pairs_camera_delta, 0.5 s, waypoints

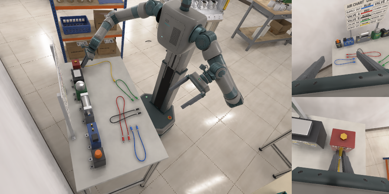R -555 -275 1544, -58 64 50, -38 -76 53, 13. L 175 3 983, -81 56 15, -36 -69 63, 128. Base. Camera 1153, 16 -62 -76

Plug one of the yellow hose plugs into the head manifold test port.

R: position x=+2 y=+0 z=+1 rotation rx=-0.2 ry=-0.5 rz=+0.4 grip=-6 | L: position x=-2 y=+1 z=+0 rotation rx=+0.1 ry=+0.0 rz=+0.0 | base forward=+0 left=+0 turn_left=+0.1
